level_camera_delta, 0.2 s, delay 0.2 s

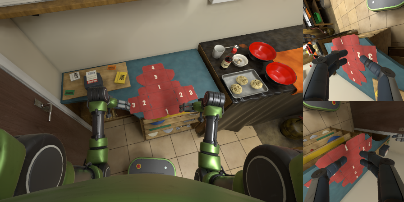R 195 780 340, -63 76 17, -77 -63 -7, 30, tips 0 -24 145, 12 23 147, -12 23 147. L -155 779 354, 65 76 10, -76 63 15, 29, tips 0 24 145, 12 -22 146, -12 -22 146. Base. Head 3 63. Camera 948, 0 89 46, 100 0 0

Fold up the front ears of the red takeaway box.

R500546500500500500501t500500500i500500499m500500499 L500547500500500500501t500501500i500500500m500500500
